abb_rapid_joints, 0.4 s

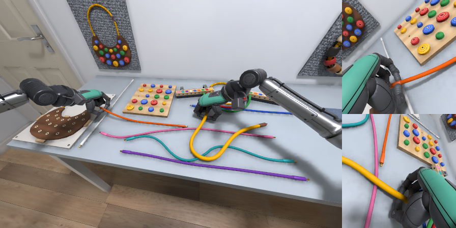R joints 78 34 -57 90 81 -71 -26, 584 -44 7, 0 0 -100, 32 95 0, 1, tips 18 35 105, 19 56 107, 7 45 63, -10 43 56, -22 42 51. L joints 48 92 -38 113 74 -40 22, 554 385 34, 13 -2 -99, -98 14 -13, 0, tips 16 -38 105, 20 -56 107, 7 -45 63, -10 -43 56, -22 -42 51. Torso joints 125. Base. Head 10 27. Camera 217 16 379, 70 16 -69, 17 -98 -5
T_ROB_R: MoveAbsJ [77.6,33.5,-57.2,90.1,80.9,-70.7,-25.7], vmax, fine, tool0;
T_ROB_R: g_MoveTo 0.7;
T_ROB_R: Set_thumb [17.6,34.7,105.3];
T_ROB_R: Set_index [18.6,56.0,107.1];
T_ROB_R: Set_middle [6.6,44.8,62.7];
T_ROB_R: Set_ring [-10.0,43.1,56.1];
T_ROB_R: Set_little [-21.9,41.8,51.0];
T_ROB_L: MoveAbsJ [47.9,92.4,-37.6,113.5,74.0,-40.5,22.0], vmax, fine, tool0;
T_ROB_L: g_MoveTo 0.0;
T_ROB_L: Set_thumb [16.2,-37.9,104.9];
T_ROB_L: Set_index [20.4,-56.1,107.1];
T_ROB_L: Set_middle [6.6,-44.7,62.7];
T_ROB_L: Set_ring [-10.0,-42.7,55.8];
T_ROB_L: Set_little [-21.9,-41.9,50.5];
Set_torso [124.6];
Set_base [0.0,0.0,0.0];
Set_head [10.2,27.2];

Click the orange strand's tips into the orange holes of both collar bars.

T_ROB_R: MoveAbsJ [76.9,33.4,-57.5,89.7,80.5,-70.0,-26.2], vmax, fine, tool0;
T_ROB_R: g_MoveTo 0.2;
T_ROB_R: Set_thumb [19.3,48.2,98.7];
T_ROB_R: Set_index [21.8,42.6,99.4];
T_ROB_R: Set_middle [6.6,44.6,62.8];
T_ROB_R: Set_ring [-10.1,43.4,56.0];
T_ROB_R: Set_little [-21.5,41.8,51.0];
T_ROB_L: MoveAbsJ [47.8,93.2,-37.7,110.1,79.9,-37.5,13.7], vmax, fine, tool0;
T_ROB_L: Set_thumb [18.8,-49.8,97.9];
T_ROB_L: Set_index [21.0,-44.0,99.9];
T_ROB_L: Set_middle [6.6,-44.8,62.7];
T_ROB_L: Set_ring [-10.1,-43.0,55.8];
T_ROB_L: Set_little [-21.5,-41.9,50.4];
Set_base [0.0,0.1,0.0];
Set_head [10.3,27.2];
